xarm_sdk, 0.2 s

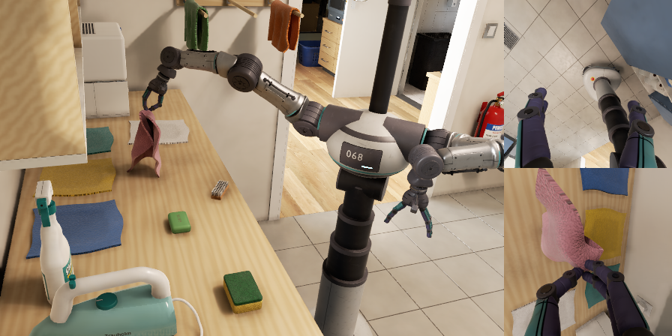R 214 -639 228, 36 -34 -87, 63 -59 50, 0, tips 0 -10 96, 8 0 98, -8 -2 96. L 276 170 130, 0 0 -100, 0 -100 0, 83, tips 0 50 96, 8 -49 97, -8 -49 97. Camera 1260 206 740, -80 -37 -47, -45 89 6
right.set_servo_cartesian([214.1, -639.2, 227.9, 150.1, 0.1, 46.9])
right.set_gripper_position(0)
right.move_thumb(0.0, -10.3, 96.1)
right.move_index(7.6, 0.5, 97.8)
right.move_middle(-7.6, -2.1, 96.4)
left.set_servo_cartesian([275.7, 170.2, 130.1, -180.0, 0.0, 0.0])
left.set_gripper_position(850)
left.move_thumb(0.0, 50.0, 96.0)
left.move_index(7.6, -49.3, 96.7)
left.move_middle(-7.6, -49.3, 96.7)

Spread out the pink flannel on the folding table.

right.set_servo_cartesian([206.7, -635.2, 218.5, 150.1, 0.1, 46.4])
right.move_thumb(0.0, -9.0, 95.7)
right.move_index(7.6, -1.7, 96.1)
right.move_middle(-7.6, -1.4, 96.1)
